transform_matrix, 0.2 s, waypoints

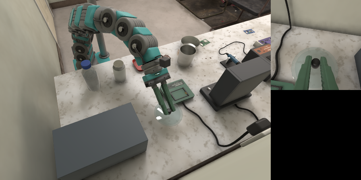R 758 222 868, 81 6 -59, 8 -100 1, 17. Camera 947 27 1334, -54 21 -81, 38 92 -1
matrix: 0.584 0.079 0.808 0.758 0.051 -0.997 0.061 0.222 0.810 0.006 -0.586 0.868; gripper: 0.017

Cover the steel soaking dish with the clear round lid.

matrix: 0.583 0.141 0.800 0.727 0.082 -0.990 0.115 0.250 0.808 -0.002 -0.589 0.882; gripper: 0.000
